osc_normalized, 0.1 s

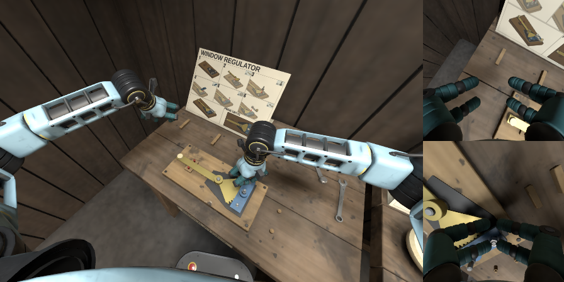R 402 -64 844, 0 0 -100, 50 -87 0, 7, tips 19 -12 109, 19 12 109, -19 12 109, -19 -11 107. L 560 268 946, 49 -4 -87, 6 -99 8, 40, tips 19 28 112, 19 -28 112, -19 -28 112, -19 28 112. Base. Camera 127 15 1370, 63 10 -77, 17 -99 0

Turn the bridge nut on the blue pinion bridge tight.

[0.003, -0.024, 0.002, -0.002, 0.006, -0.345, 0.87, 0.000, 0.000, 0.000, 0.000, 0.000, 0.000, 0.000, 0.000, 0.000, 0.000, -0.001, 0.006, 0.000, 0.000, 0.000, 0.000, 0.000, 0.000, 0.28, 0.000, 0.000, 0.000, 0.000, 0.000, 0.000, 0.000, 0.000, 0.000, 0.000, 0.000, 0.000, 0.000, 0.000, 0.000]
